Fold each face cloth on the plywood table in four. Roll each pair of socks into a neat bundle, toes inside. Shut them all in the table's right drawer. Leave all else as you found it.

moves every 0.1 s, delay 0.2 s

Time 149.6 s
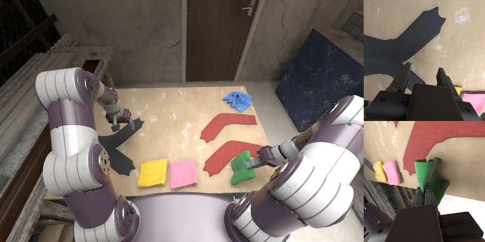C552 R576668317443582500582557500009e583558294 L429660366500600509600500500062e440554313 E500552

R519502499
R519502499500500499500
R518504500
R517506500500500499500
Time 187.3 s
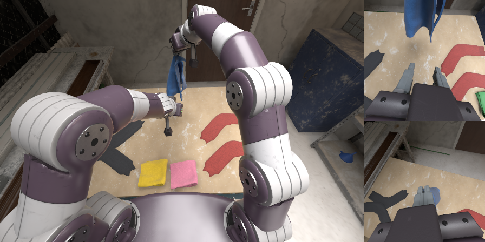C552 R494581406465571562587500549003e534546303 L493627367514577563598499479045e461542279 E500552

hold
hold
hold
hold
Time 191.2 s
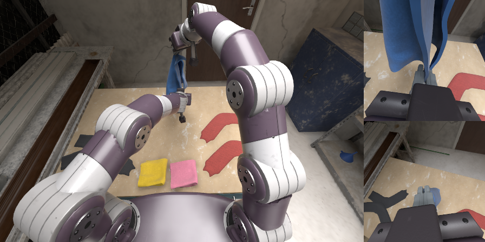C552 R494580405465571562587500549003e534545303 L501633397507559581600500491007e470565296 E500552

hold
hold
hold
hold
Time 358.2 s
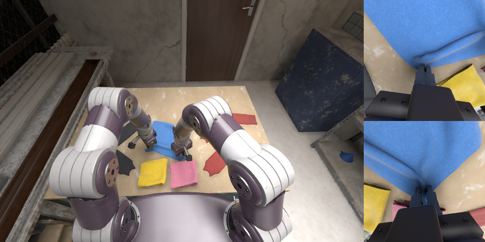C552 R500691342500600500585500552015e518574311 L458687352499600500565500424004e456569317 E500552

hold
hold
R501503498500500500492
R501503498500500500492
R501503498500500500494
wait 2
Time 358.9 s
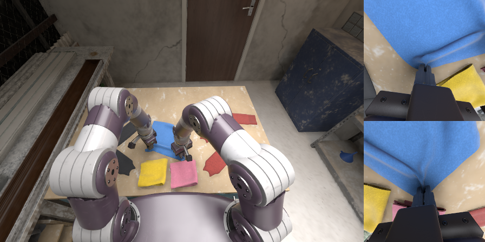C552 R500691342499600500585500552007e518574311 L458687352499600500565500424004e456569317 E500552

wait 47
R502497500500499500500 L501496501500499500500
R503489501501499500500 L501491502501499500500
R504481504502499501500 L502486503503499500500
R505474506503498501490 L502482504504498500500
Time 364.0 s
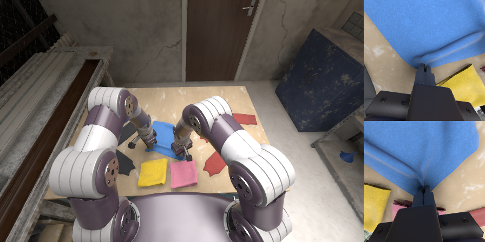C552 R500691342499600500585500553006e518573311 L458686352499600500565500424004e456569317 E500552

R505472508503498501500 L502480505504498500500
R504473509503498502500 L501480507504498500500
R503475511504498502500 L501479509504498501500
R503475513505498502500 L501478511505498501500
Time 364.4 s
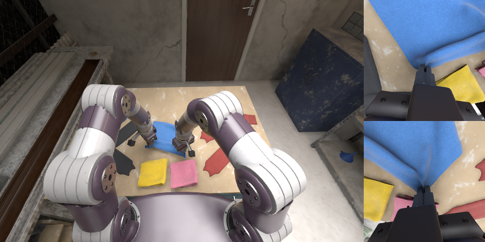C552 R502681345497600505584500554005e522566307 L459679354500600505567504425004e456564313 E500552

R503475515505498502500 L501477513507498500500
R503476517506498502500 L501476514507499500500
R503477518506498502500 L500476515506499500500
R503477519506498503500 L500476516506498500500
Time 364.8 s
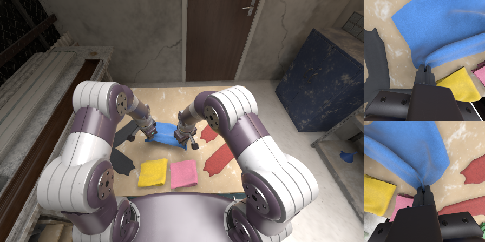C552 R502670351493599511582499557005e526559304 L460670359499599513568510428004e456558309 E500552

R502477521506498503500 L500476518507498500500
R502478521506499503500 L500476518507498500500
R502478521506499502500 L500476519507498500500
R502478522506498502500 L500477519507499501500
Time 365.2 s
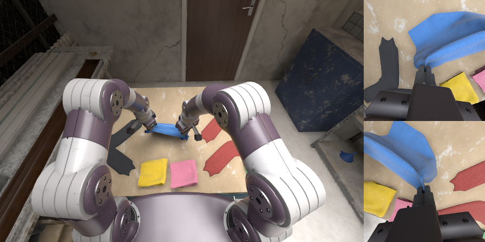C552 R503660360488597520581498559005e529555302 L460660366500598522570516430004e456554305 E500552

R502478521507498502500 L500478518508499501500
R502477522508499502500 L500478519508498500500
R502476522508499502500 L500477519508498500500
R502476522508498502500 L500478519508499500500
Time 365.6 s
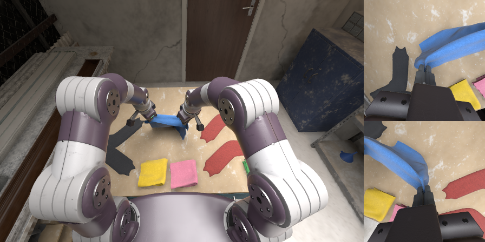C552 R504651370484595528579495561005e532553301 L460650374499595532571523433004e456551303 E500552

R502476523508499502500 L500478520509499500500
R501476523508499502500 L499478521509499500500
R501478523508499501500 L499479521508498500500
R501481524508499501500 L499481521508498500500
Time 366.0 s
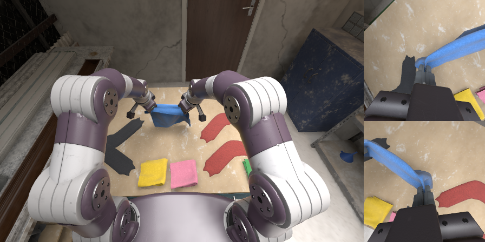C552 R505640380480590538579491561005e534551301 L461641383499591542572530438004e456549301 E500552

R502484526509499502500 L500482522508499500500
R502486526509499502500 L499483523508499500500
R501490526508499502500 L499486523508499500500
R501493527507499502500 L499489524508499500500
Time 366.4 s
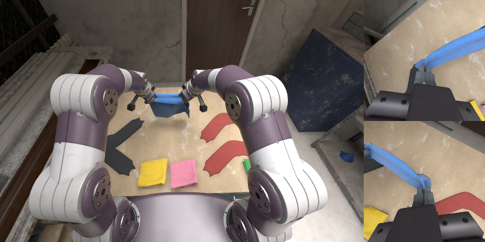C552 R505632390477585548578486561005e535552303 L461633393499585552573536442004e456549302 E500552

R501495529507500502500 L499489526508499500500
R501496529507500503500 L498491526507499500500
R501497524506500502500 L498493522506500500500
R502498517505501501500 L498495516505500500500
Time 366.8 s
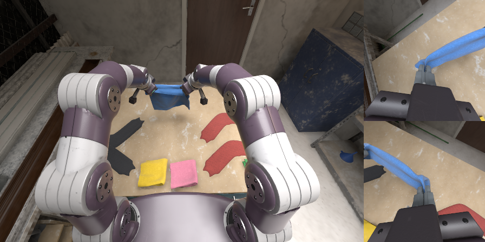C552 R505629402474579555577483561005e535555308 L461628403499579561574542447004e456551306 E500552

R501498508503501501500 L498496507
hold
hold
L499500499
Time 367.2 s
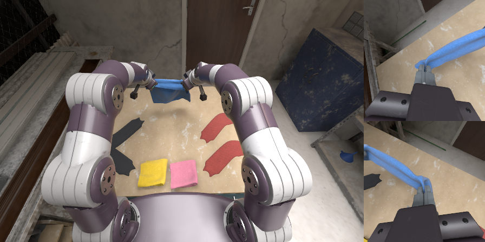C552 R505628410472575560578481560005e535559311 L461626410500575566574544450004e456554309 E500552

hold
hold
hold
hold
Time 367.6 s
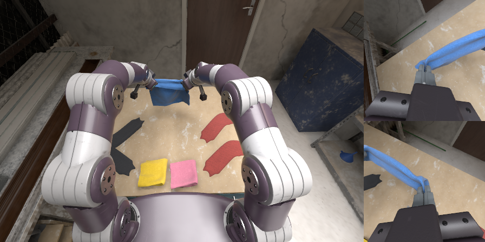C552 R505628410472574560578481560005e535559312 L461626410500575566574544450004e456554309 E500552

hold
hold
hold
hold
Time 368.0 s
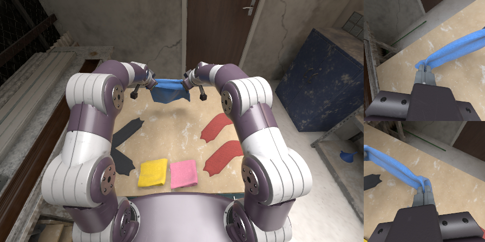C552 R505628410472574561578481560005e535559312 L461626410500575566574544450004e456554309 E500552

hold
hold
hold
hold
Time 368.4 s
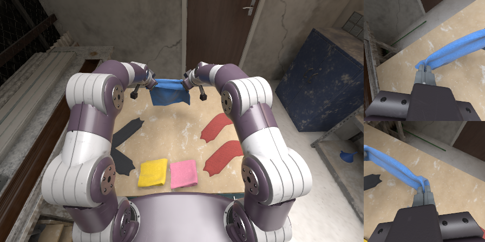C552 R505628410472574560578481560005e535559312 L461626410500575566574544450004e456554309 E500552

hold
hold
hold
hold
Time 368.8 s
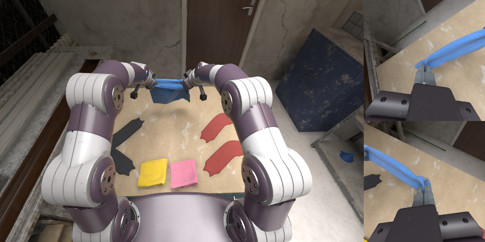C552 R505628410472574560578481560005e535559312 L461626410500575566574544450004e456554309 E500552

hold
hold
hold
hold
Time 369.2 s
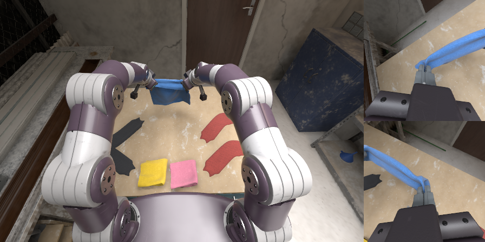C552 R505628410472574560578481560005e535559312 L461626410500575566574544450004e456554309 E500552

hold
hold
hold
hold
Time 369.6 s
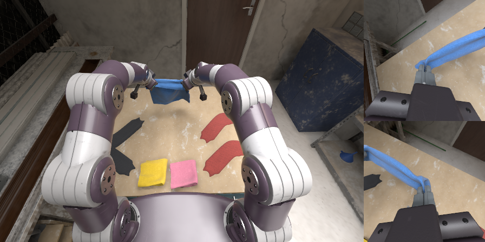C552 R505628410472574560578481560005e535559312 L461626410500575566574544450004e456554309 E500552

hold
hold
hold
hold
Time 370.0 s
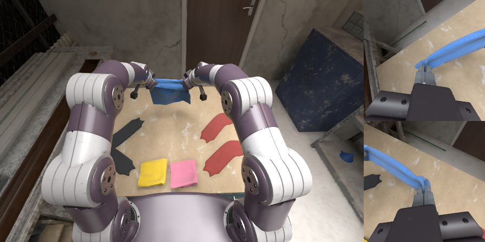C552 R505628410472574560578481560005e535559312 L461626410500575566574544450004e456554309 E500552

hold
hold
hold
hold
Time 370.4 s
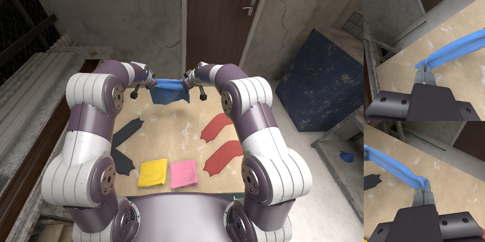C552 R505628410472574560578481560005e535559312 L461626410500575566574544450004e456554309 E500552

hold
hold
hold
hold
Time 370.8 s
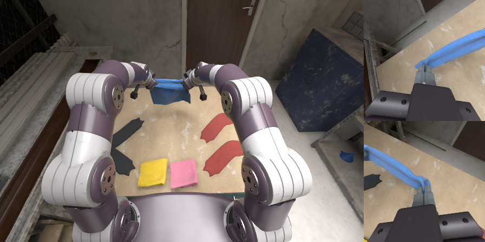C552 R505628410472574560578481560005e535559312 L461626410500575566574544450004e456554309 E500552

hold
hold
hold
hold
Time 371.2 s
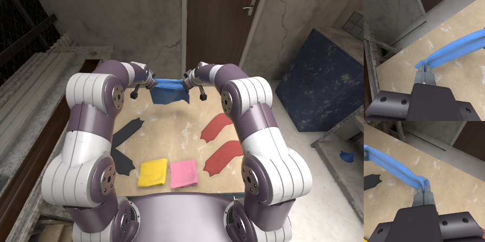C552 R505628410472574560578481560005e535559312 L461626410500575566574544450004e456554309 E500552

hold
hold
hold
hold
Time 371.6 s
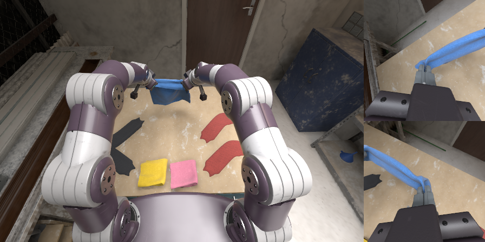C552 R505628410472574560578481560005e535559312 L461626410500575566574544450004e456554309 E500552

hold
hold
hold
hold
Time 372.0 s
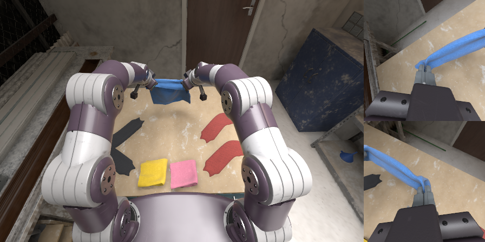C552 R505628410472574560578481560005e535559312 L461626410500575566574544450004e456554309 E500552

hold
hold
R502506499 L499505499
R502513499499500499500 L498513499
R502520499498500499500 L498520500498499501500
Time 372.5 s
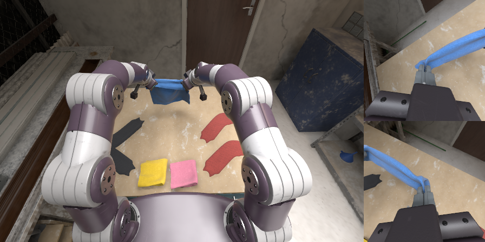C552 R505628410472574560578481560005e535559312 L461626410500575566574544450004e456554309 E500552

R502524500498500498500 L498525499497499501500
R502525499498501498500 L498525499497499500500
R501522498498501498500 L498522498498500500500
R502518497497500498500 L498518497497500500500
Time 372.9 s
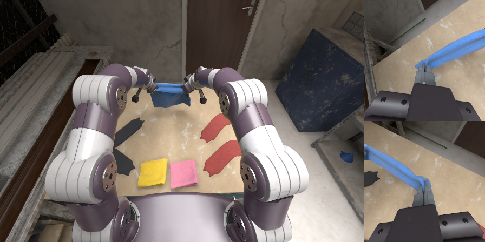C552 R506636411473576558577482561005e535563314 L461634411499577564574543449004e457557312 E500552

R502515495496500498500 L498515495496499500500
R502512489495500497500 L498512489494499500500
R502510482494500497500 L499510482493499501500
R502507475493501496500 L499508475492499501500
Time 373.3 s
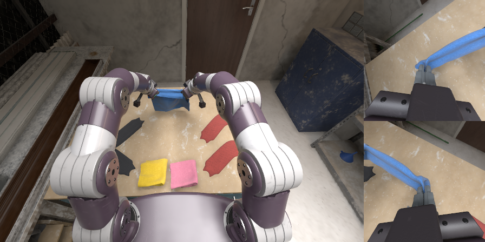C552 R506645410474580555577483561005e534566317 L461643410500580560574540447004e457561315 E500552

R501507470493501496500 L499506471492500500500
R501508471493500496500 L498508470492500500500
R501509473492500496500 L498510472492499500500
R501511475492500496500 L499511476492499500500
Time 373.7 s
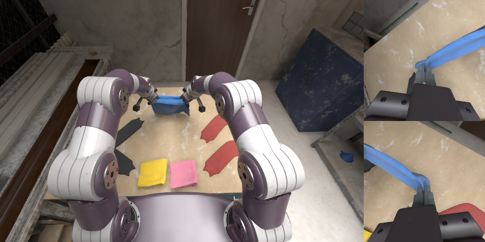C552 R506648400478585547577485562005e533563314 L461646401499586551574535443004e457559313 E500552

R501512477493500497500 L499513477492500500500
R501513478494500497500e498503496 L499513478493500500500e499499500
R502514478494500497500 L499513478493499501500
R502511482495500497500e499501499 L499512482494499501500e500505499
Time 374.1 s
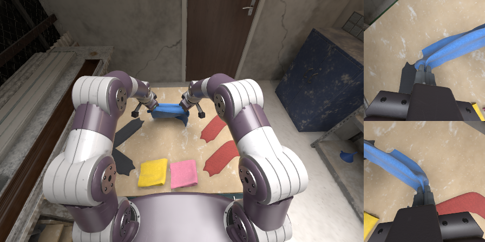C552 R506653390482591538576488564005e532561312 L461651390500591541574528439004e457557311 E500552

R501508487496500498500e497502501 L499509487496500500500e500504499
R501505493e499501501 L499504493498500500500e499503500
R501502497499500499500
L499500498
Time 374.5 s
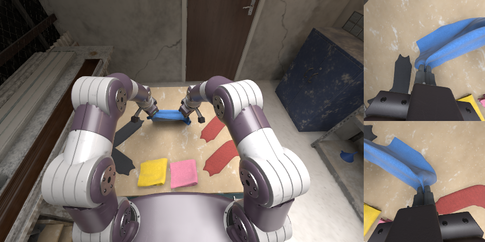C552 R506657383485594532575490565005e531561311 L461655384499594534574524437004e457557310 E500552

hold
hold
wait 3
R499493499e499494501 L499500499e500498505
R498485499 L499500498499499500500
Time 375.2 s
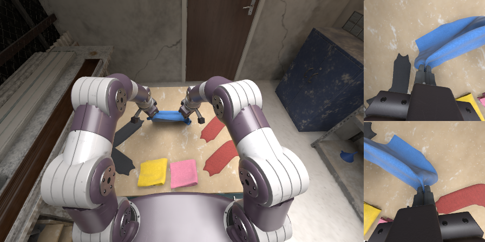C552 R506657383485594531575490565005e531561311 L461656383499594534574523437004e457557310 E500552

R496478499 L500501497498499500500
R495474498501500500500 L501501496498500500500
R495474498 L501500495498500500500
R495476498501500501500 L501501494498500500500
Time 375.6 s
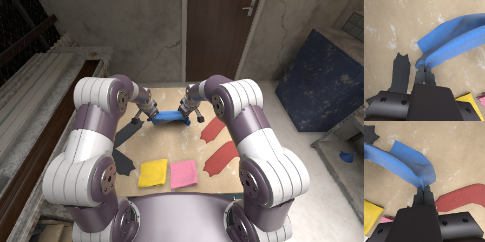C552 R505654383486594531575490565005e530559310 L461658382499595532575522437004e457558311 E500552

R495481498 L501503493498500500500
R495484497 L501503493498500500500
R495489497501500500500 L501503492498500500500
R496492496 L501503491497500500500
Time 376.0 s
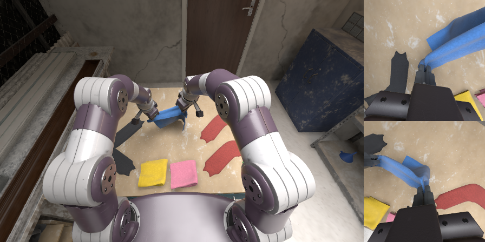C552 R502644383485593533576490565005e531555306 L461659381499595530575520437004e457558311 E500552

R497496492498500499500 L500504488496500501500
R498499487495500498500 L500506485495500501500
R499502482494500497500 L500508482494500500500
R499503478493500497500 L500509480494500500500
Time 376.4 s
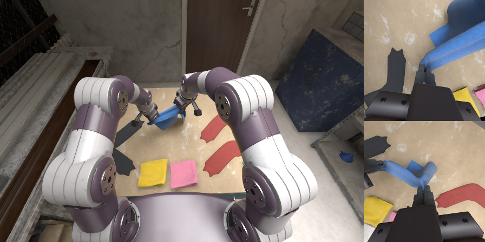C552 R500641381485594532576490565005e530553304 L461660377499597526575518436004e457558311 E500552

R500503479494500498500 L500508482495500500500
R501503483496500498500 L500506486496500500500
R501502490 L500503492
L500501497
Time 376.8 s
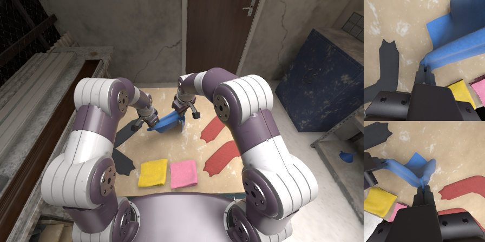C552 R500642373489597524575493565005e529552303 L461664370499598518575513435004e457558310 E500552

hold
hold
hold
hold
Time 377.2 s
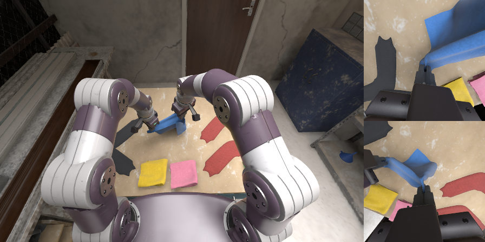C552 R500643370490597522575493566005e529552302 L461665368499599517575512434004e457558310 E500552

hold
hold
hold
hold
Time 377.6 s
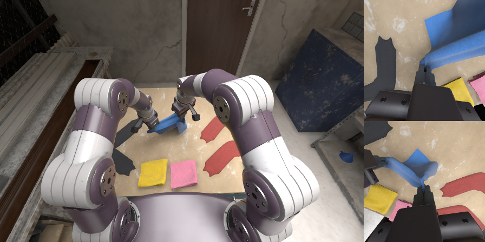C552 R500643370490597522575493566005e529552302 L461665368499599517575512434004e457558310 E500552

hold
hold
hold
hold
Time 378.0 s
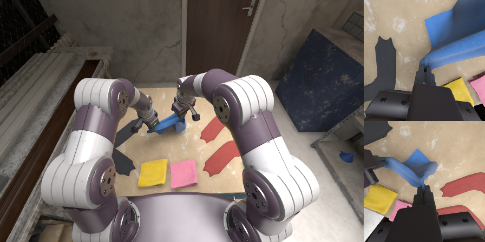C552 R500643370490597522575493566005e529552302 L461665368499599517575512434004e457558310 E500552

hold
hold
hold
hold
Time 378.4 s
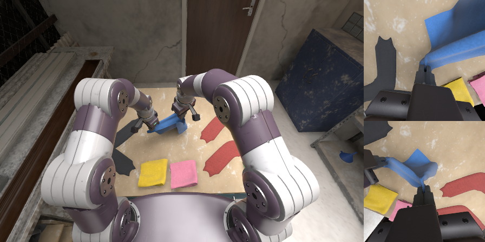C552 R500643370490597522575493566005e529552302 L461665368499599517575512434004e457558310 E500552

hold
hold
hold
hold
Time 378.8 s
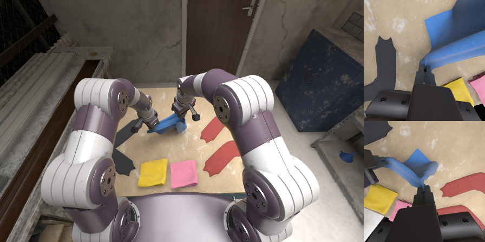C552 R500643370490597522575493566005e529552302 L461665368499599517575512434004e457558310 E500552

hold
hold
hold
hold
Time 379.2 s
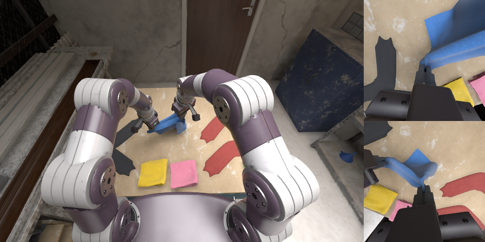C552 R500643370490597522575493566005e529552302 L461665368499599517575512434004e457558310 E500552

hold
hold
hold
hold
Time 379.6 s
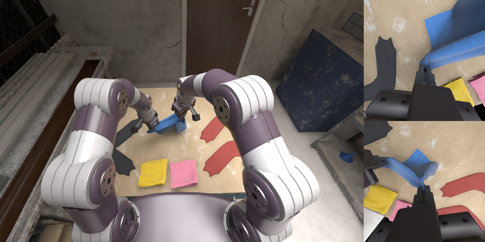C552 R500643370490597522575493566005e529552302 L461665368499599517575512434004e457558310 E500552

hold
hold
R501497501 L500494501501500500500
R503496504501499500500 L500488503502500500500
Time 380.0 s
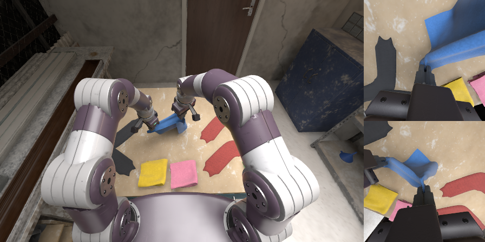C552 R500643370490597522575493566005e529552302 L461665368499599517575512434004e457558310 E500552

R504494506502498501500 L500481506503500500500
R505493508503497501500 L500477508503500500500
R505493510503497500500 L500475510503500500500
R504494511503497500500 L501475511504500500500
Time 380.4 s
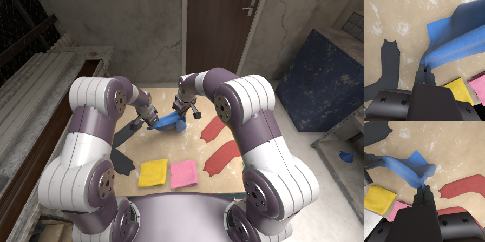C552 R501642373489597524574492567005e529552302 L461659370499598520575514435004e457556308 E500552

R504494511503497501500 L501476512504500501500
R504495511503497501500 L500476512504500501500
R504495512504497500500 L500477512504500500500
R503496512504497500500 L500478513504500500500
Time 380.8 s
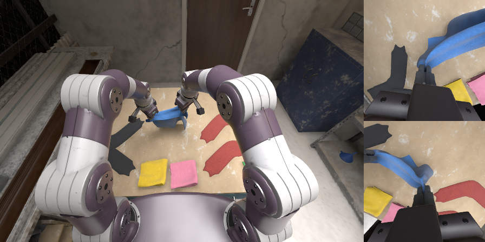C552 R503639378487595527571490570005e531552304 L461649375499597525574518436004e457552305 E500552

R503496512504497500500 L500478514504500500500
R503497513504496500500 L501479515505500500500
R502497514505495500500 L501478516507500500500
R502498514505495500500 L501479516507500500500
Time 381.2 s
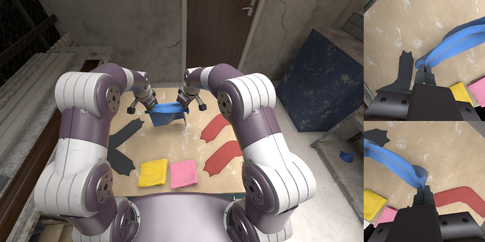C552 R504638384486594531568486572005e532553305 L461639381499595531575521437004e457550304 E500552

R502497514506495500500 L501479517507500500500
R502498515506495500500 L500480519507500500500
R502498516505495500500 L500481520507500500500
R502498517505495500500 L501482520507500501500
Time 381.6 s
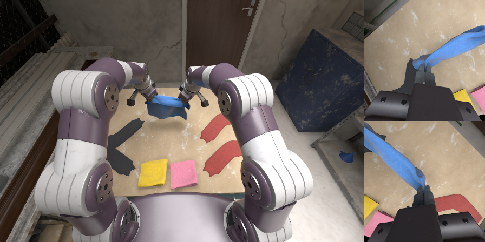C552 R505637390483591537562480576005e532555308 L462630389499592540575527439004e457548303 E500552

R502499513504496500500 L501485516506500501500
R501498509503497500500 L500488511505500500500
L499492505
hold
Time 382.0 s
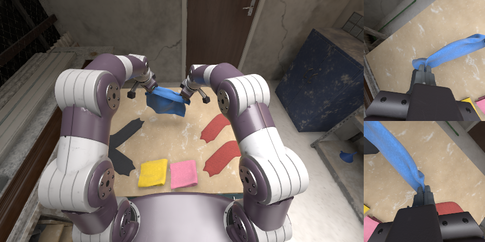C552 R505637397480589541557476579005e533557311 L462624397499588548574533441004e457549304 E500552

R502500498
hold
hold
hold
